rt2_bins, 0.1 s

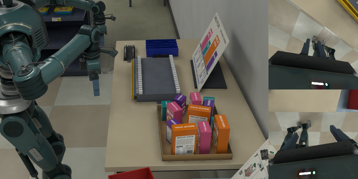R 313 -330 1112, 0 0 -100, 0 -100 0, 110. L 443 311 999, 1 0 -100, 9 -100 0, 24. Base. Camera 188 -1527 1797, 20 84 -51, 97 -24 -3

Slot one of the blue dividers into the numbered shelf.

0 128 128 128 128 128 128 0 128 128 128 128 128 128 200 135 136 126
